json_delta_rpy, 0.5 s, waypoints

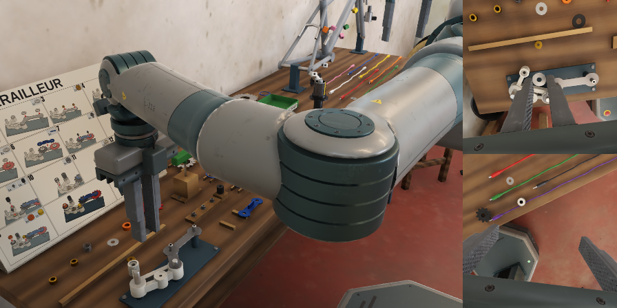R 326 -500 1009, 0 0 -100, -56 -83 0, 128. L 438 591 877, 1 1 -100, -1 -100 -1, 22. Base. Camera -7 1002 1323, 49 -74 -46, -83 -55 0

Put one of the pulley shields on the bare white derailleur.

{"right": {"position": {"x": 0.4, "y": 0.0, "z": -0.2}}, "left": {"position": {"x": -28.0, "y": -33.3, "z": -22.6}, "rotation": {"roll": -0.5, "pitch": 0.5, "yaw": 0.0}}}
